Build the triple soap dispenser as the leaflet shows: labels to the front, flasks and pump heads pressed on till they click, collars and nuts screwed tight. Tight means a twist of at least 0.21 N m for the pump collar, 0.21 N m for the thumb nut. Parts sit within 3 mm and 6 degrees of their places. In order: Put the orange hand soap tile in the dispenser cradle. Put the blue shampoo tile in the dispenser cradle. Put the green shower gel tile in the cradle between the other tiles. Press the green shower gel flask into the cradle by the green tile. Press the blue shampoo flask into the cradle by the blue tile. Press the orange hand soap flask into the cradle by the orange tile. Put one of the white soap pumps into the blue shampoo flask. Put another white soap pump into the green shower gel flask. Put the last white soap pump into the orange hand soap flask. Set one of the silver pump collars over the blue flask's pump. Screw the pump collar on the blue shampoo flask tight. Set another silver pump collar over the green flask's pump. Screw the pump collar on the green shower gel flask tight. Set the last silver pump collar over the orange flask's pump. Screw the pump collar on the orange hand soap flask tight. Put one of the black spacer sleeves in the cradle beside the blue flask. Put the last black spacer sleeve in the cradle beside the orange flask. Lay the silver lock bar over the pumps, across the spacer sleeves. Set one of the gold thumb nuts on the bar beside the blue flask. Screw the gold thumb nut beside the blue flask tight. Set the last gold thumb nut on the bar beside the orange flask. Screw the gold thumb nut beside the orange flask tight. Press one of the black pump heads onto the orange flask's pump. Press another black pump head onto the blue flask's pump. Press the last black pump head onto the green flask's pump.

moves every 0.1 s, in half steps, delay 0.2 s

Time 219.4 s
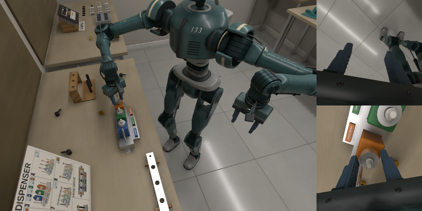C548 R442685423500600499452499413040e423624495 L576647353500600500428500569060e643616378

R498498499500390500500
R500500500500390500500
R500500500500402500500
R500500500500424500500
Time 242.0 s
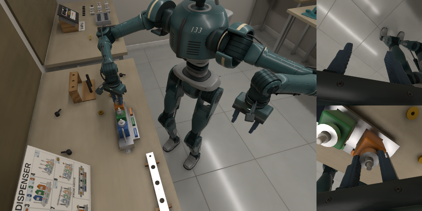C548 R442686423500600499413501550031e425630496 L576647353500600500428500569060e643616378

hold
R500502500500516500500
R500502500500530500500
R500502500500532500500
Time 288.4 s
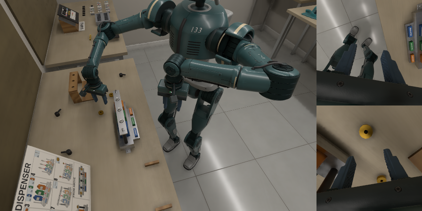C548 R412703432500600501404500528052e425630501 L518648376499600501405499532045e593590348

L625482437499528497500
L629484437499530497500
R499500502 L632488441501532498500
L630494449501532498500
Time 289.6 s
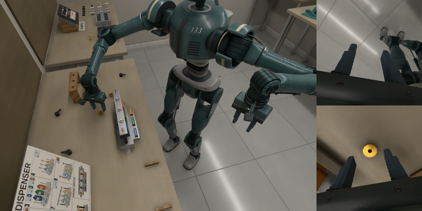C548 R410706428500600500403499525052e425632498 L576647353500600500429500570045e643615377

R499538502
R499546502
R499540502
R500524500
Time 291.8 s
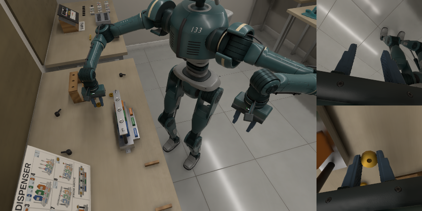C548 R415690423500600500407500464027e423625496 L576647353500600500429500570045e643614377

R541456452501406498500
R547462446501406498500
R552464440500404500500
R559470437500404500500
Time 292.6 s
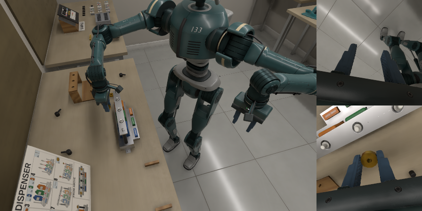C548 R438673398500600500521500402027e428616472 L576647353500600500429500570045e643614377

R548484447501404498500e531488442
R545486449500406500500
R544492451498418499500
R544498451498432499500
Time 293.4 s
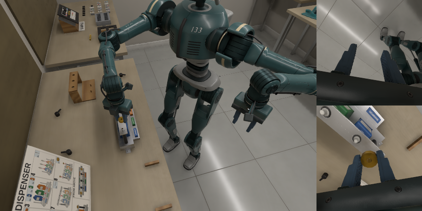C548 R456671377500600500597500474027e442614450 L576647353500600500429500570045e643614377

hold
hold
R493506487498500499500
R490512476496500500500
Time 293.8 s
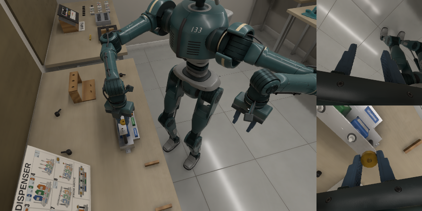C548 R457672377500600500597500476027e442615450 L576647353500600500429500570045e643614377

R494516478
R498516487
R497518496
R498520499
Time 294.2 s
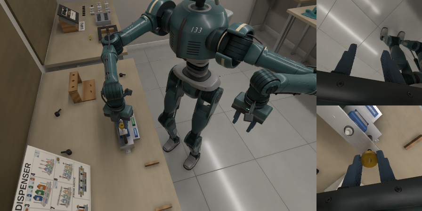C548 R456675373500600499597500476027e445616447 L576647353500600500429500570045e643614377

hold
R500504500
hold
hold
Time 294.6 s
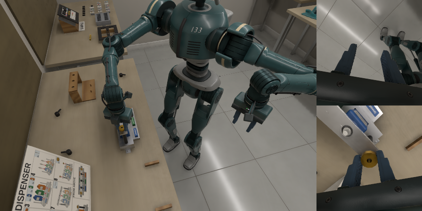C548 R455678373500600499597500476027e445618447 L576647353500600500429500570045e643614377

R500510500
R500518500
R500514500
R500504500
hold
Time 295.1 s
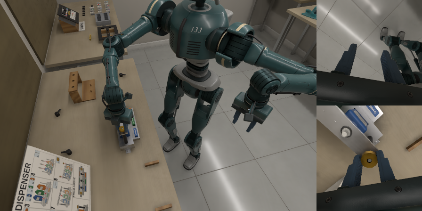C548 R455680373500600498597500476027e445619447 L576647353500600500429500570045e643614377

hold
R500504500500528500500
R500504500500560500500e501498498
R500504500500588500500
R501504498500606500500
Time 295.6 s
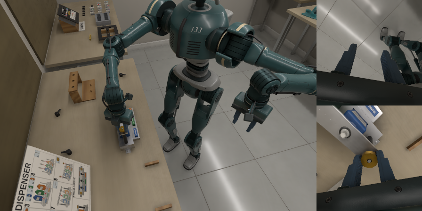C548 R455680373500600498593499463027e446619447 L576647353500600500429500570045e643614377

R501504498500614500500
R501504498500616500500e503502499
R501504498500616500500
R501504498500616500500
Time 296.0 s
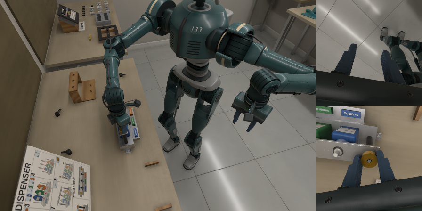C548 R455680373499600499541499409027e446620447 L576647353500600500429500570045e643614377

R499504497499616502500
R499504497499618502500
R499504497500618500500e504502497
R499504497500616500500
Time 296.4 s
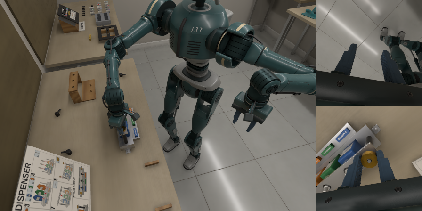C548 R455680372499600500449499414027e447621446 L576647353500600500429500570045e643614377

R499504497499616502500
R499504497499616502500
R498504499497616501500
R498504499497616501500e498506503
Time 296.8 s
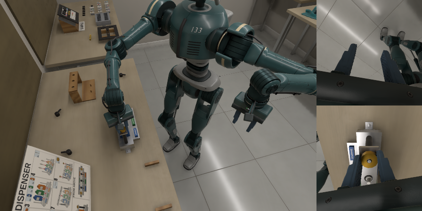C548 R455680372499600501404500471027e448622446 L576647353500600500429500570045e643614377

R498504499500618500500
R498504499500618500500
R498504499500616500500
R498504499499616502500e500508504
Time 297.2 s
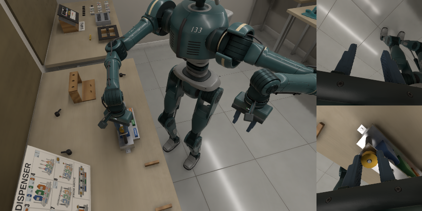C548 R455680372501600501415500553027e448624446 L576647353500600500429500570045e643614377

R500504500499616502500
R500504500499616502500
R500504500500616500500
R500504500500616500500e500508504
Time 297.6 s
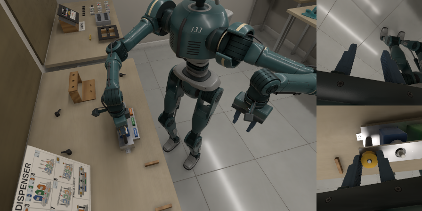C548 R455680373501600500484500599027e448626447 L576647353500600500429500570045e643614377

R500504500500616500500
R502504501499612502500
R502504501499592502500
R502504501500568500500
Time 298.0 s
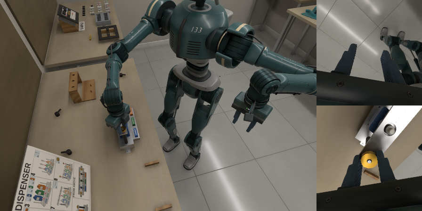C548 R455680373501600500564500577027e448628447 L576647353500600500429500570045e643614377

R500502500500538500500
hold
hold
R500504500500500500510
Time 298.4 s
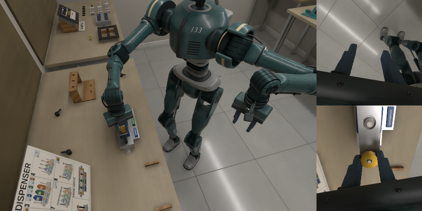C548 R455680373500600499589500545027e449629448 L576647353500600500429500570045e643614377

hold
hold
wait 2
R500500500
R500498500500496500500
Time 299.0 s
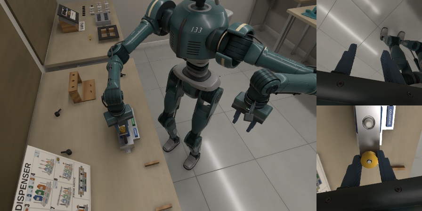C548 R455681373501600499589500545037e449630448 L576647353500600500429500570045e643614377

R500498500500472500500
R500500500501444498500e496488500
R500498500501414498500
R500498500500396500500
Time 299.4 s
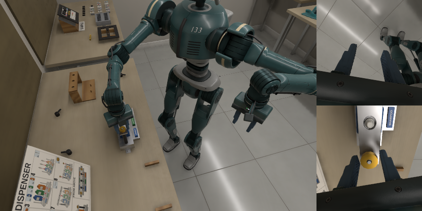C548 R455680373501600499582500557037e449629447 L576647353500600500429500570045e643614377

R500500500500388500500
R500500500501384498500e497486501
R500500500501384498500
R500498500501384498500
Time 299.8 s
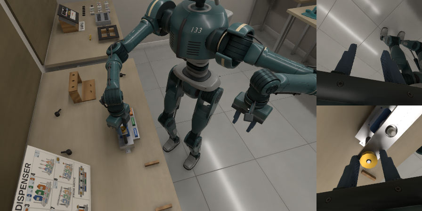C548 R455680373501600500520500598037e448626447 L576647353500600500429500570045e643614377

R498498499500386500500
R498500499500386500500e497484498
R500500500501386498500
R500498500501386498500
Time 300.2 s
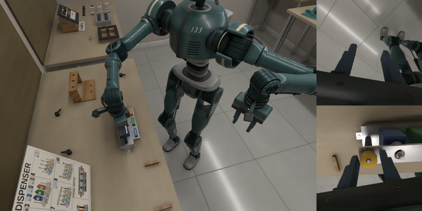C548 R455680373500600500439500579037e448624447 L576647353500600500429500570045e643614377

R500500500501386498500
R500500500500386500500
R500500500500386500500
R498500499500386500500e496490503
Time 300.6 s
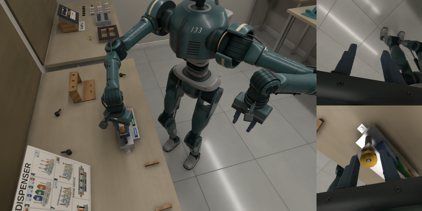C548 R455680373500600501400500507037e447623446 L576647353500600500429500570045e643614377

R498500499501384498500
R498498499501384498500
R500498500500386500500
R500498500500386500500e497490498
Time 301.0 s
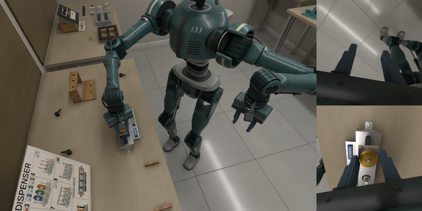C548 R455680373500600500429500429037e447621447 L576647353500600500429500570045e643614377

R500500500500386500500
R501500498500386500500
R500500500501384498500
R500500500501388498500e498490499
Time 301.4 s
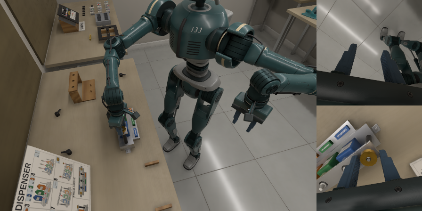C548 R455680372499600499506499400037e446620447 L576647353500600500429500570045e643614377

R500500500500410500500
R498500499500434500500
R500500500500464500500
R500500500
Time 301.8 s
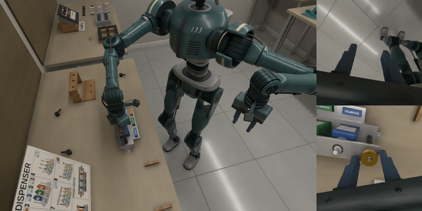C548 R455680372500600499571499430037e446618447 L576647353500600500429500570045e643614377

hold
hold
R500500500500500500488
hold
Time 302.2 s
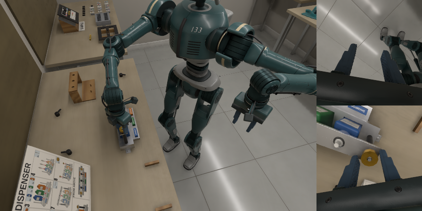C548 R455680372500600499578499438037e446619447 L576647353500600500429500570045e643614377

hold
hold
R499500502500506500500
R499500502503530499500
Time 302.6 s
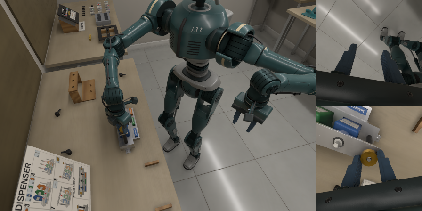C548 R455680372500600498578499438029e446619447 L576647353500600500429500570045e643614377

R501502503503558499500
R501502503502584501500
R501502503502604501500e502502501
R502502501500614500500
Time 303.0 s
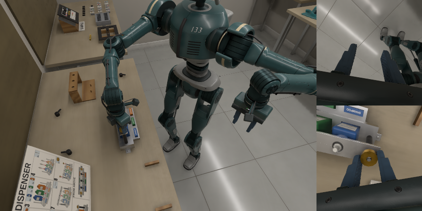C548 R455680372500600499557499418029e446619447 L576647353500600500429500570045e643614377

R502502501500614500500
R502502501500614500500
R501502498500616500500e502500497
R501502498500614500500
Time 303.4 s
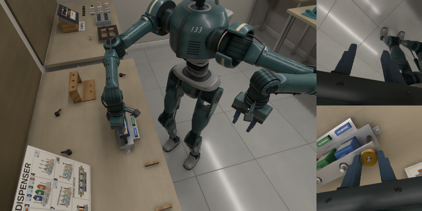C548 R455680373500600500477500403029e446621447 L576647353500600500429500570045e643614377

R501502498499614502500
R501502498499614502500
R500502496499614502500
R500502496499616502500e504504497
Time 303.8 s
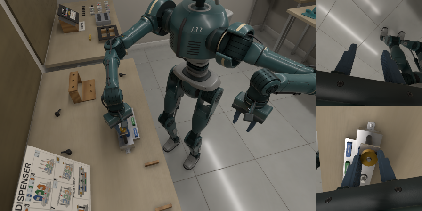C548 R455680373500600500412500453029e447622447 L576647353500600500429500570045e643614377

R500502496499616502500
R497502496497614501500
R497502496497616501500
R497502496499616502500e503506499
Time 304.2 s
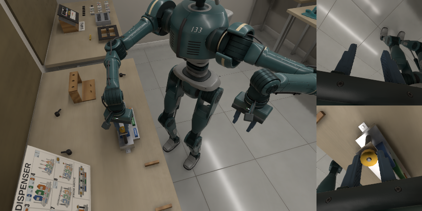C548 R455680373501600501406500535029e447623447 L576647353500600500429500570045e643614377

R497502496499614502500
R497502498499614502500
R497502498499616502500
R497502498501616503500e503506502
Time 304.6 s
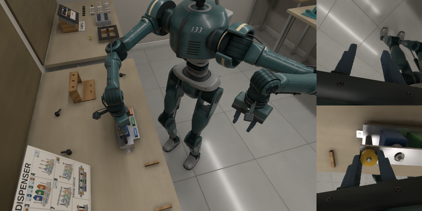C548 R456680373501600500464501593029e448625447 L576647353500600500429500570045e643614377

R496502500501616503500
R496502500501616503500
R496502500499612502500
R497502501499592502500e501504498
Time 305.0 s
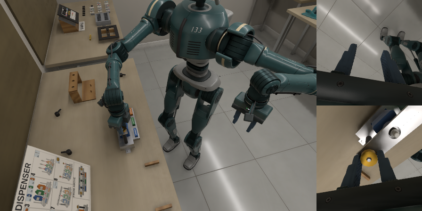C548 R456680372501600500547500588029e449627447 L576647353500600500429500570045e643614377

R497502501500566500500
R496502503500536500500
hold
R498502503502502501500
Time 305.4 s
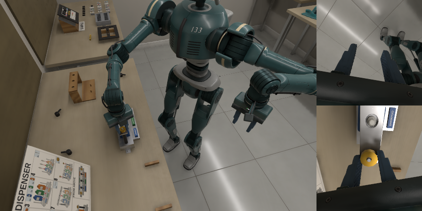C548 R455680372501600499589500546029e449628447 L576647353500600500429500570045e643614377

hold
R499502502502500501510
R499502502502500501509
R500500500
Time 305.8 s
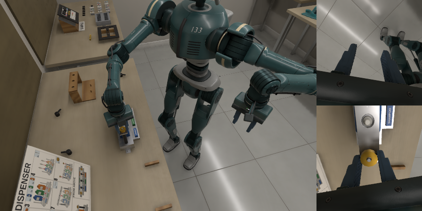C548 R455680372500600499590500544030e449628447 L576647353500600500429500570045e643614377

hold
R500498500500494500500
R500500500498470499500
R498500499498442499500
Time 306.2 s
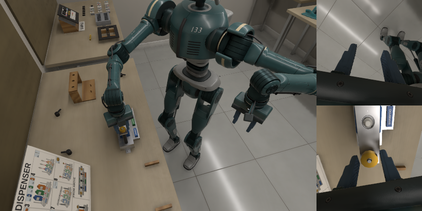C548 R455680373500600500590500544038e449628447 L576647353500600500429500570045e643614377

R500500500500416500500
R500498500500396500500
R500500500500386500500e494484499
R498500499500384500500
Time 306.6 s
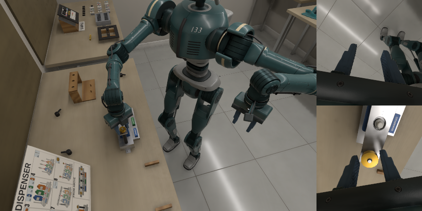C548 R455680373500600500559500581038e448627447 L576647353500600500429500570045e643614377

R500500500501384498500
R500500500501386498500
R501500498500386500500
R500500500500386500500e497488498
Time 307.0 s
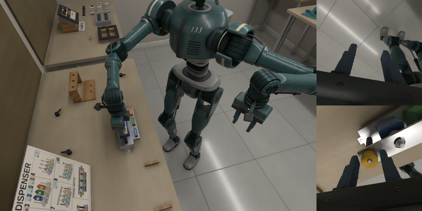C548 R455680373500600500477500597038e448625447 L576647353500600500429500570045e643614377

R500500500501384498500
R500498500500384500500
R500498500500384500500
R500500500500384500500
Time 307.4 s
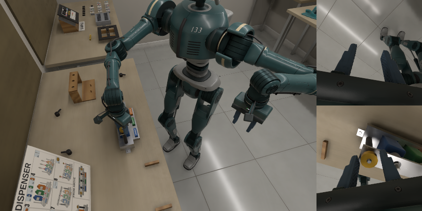C548 R455680372501600500412501548038e447623447 L576647353500600500429500570045e643614377

R500500500501384498500e499488497
R500500500501384498500
R498500499500386500500
R500500500500386500500
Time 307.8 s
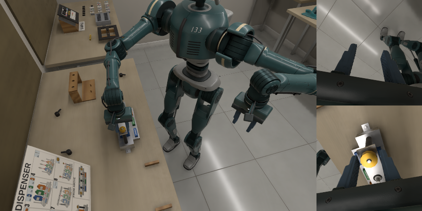C548 R455680372501600500407501464038e447621447 L576647353500600500429500570045e643614377

R500500500500384500500e497490501
R500500500500384500500
R500500500500386500500
R500500500500386500500
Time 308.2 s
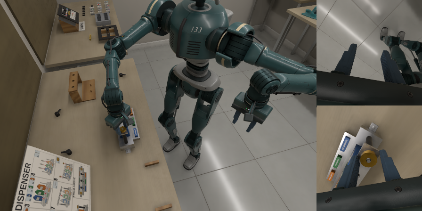C548 R455680372500600500466500406038e447620447 L576647353500600500429500570045e643614377

R500500500500384500500
R500500500501388498500e500490496
R500500500501408498500
R498498499500434500500
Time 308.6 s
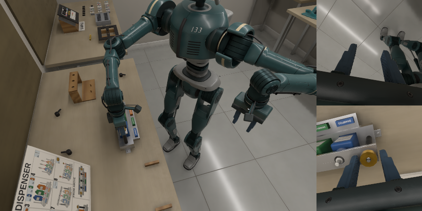C548 R455680372500600500547499412038e447619446 L576647353500600500429500570045e643614377

R500500500500464500500
hold
R500500500500498500500
R500500500
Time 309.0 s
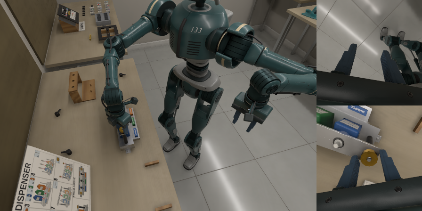C548 R455680372500600500579500439038e447619446 L576647353500600500429500570045e643614377

R500500500500500500488
hold
hold
hold
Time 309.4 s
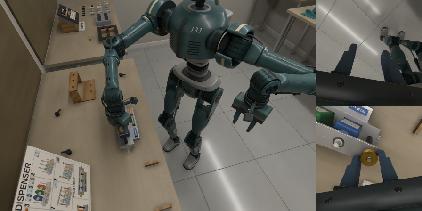C548 R455680372500600500579500439028e447619446 L576647353500600500429500570045e643614377

R500500500500506500500
R500502500499530502500
R500502500499558502500
R502502501500586500500
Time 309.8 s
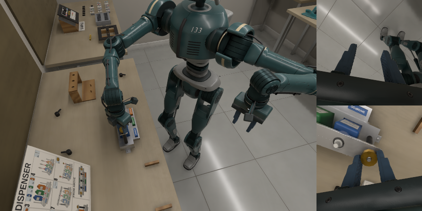C548 R455680372500600499569500428027e446619446 L576647353500600500429500570045e643614377

R502502501500604500500e501500498
R503502499500612500500
R503502499500616500500
R503502499500616500500
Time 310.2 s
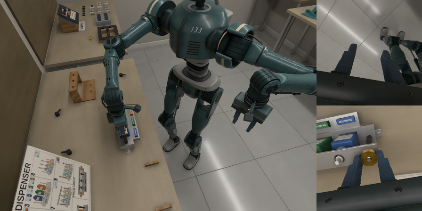C548 R455680373500600500510500401027e447619446 L576647353500600500429500570045e643614377

R502502497500614500500
R502502497499616502500e503502499
R502502497499616502500
R502502497497616501500
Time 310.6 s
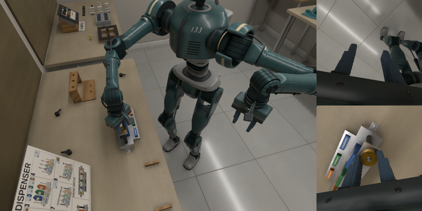C548 R455680373500600500431500427027e447621446 L576647353500600500429500570045e643614377

R501502494497616501500
R500502496498616499500e501504498
R500502496499616502500
R500502496499616502500
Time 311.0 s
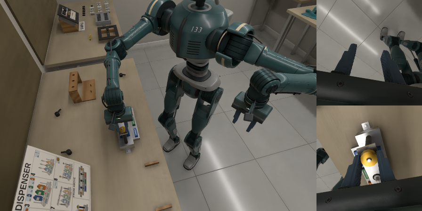C548 R455680373501600500400501504027e447622447 L576647353500600500429500570045e643614377

R500502496497616501500
R498502495497614501500
R497502496499616502500e502504501
R497502496499616502500
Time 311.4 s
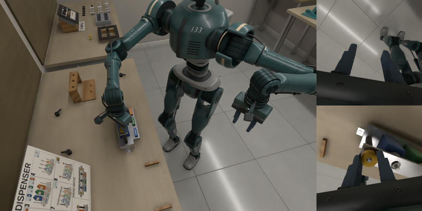C548 R455680373501600500437500578027e448624447 L576647353500600500429500570045e643614377

R499500497499616502500
R499500497497616501500
R499500497497616501500e500506500
R499502497499618502500
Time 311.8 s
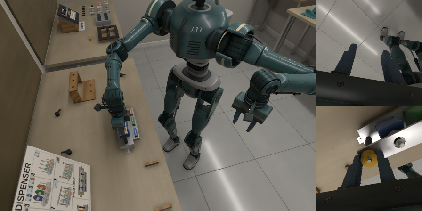C548 R455680373500600500517500599027e448626447 L576647353500600500429500570045e643614377

R499502497499612502500
R499502497499592502500
R499502497500568500500
R499500497500536500500
